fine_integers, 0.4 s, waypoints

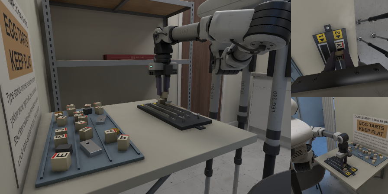R 519 -82 72, 1 0 -100, -100 -2 -1, 25. Base. Camera 913 515 194, -45 -87 -20, -88 47 -2
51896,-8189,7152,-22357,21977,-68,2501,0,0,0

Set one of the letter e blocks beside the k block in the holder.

51463,-8423,6701,-22167,22230,9,1691,-2,-18,1
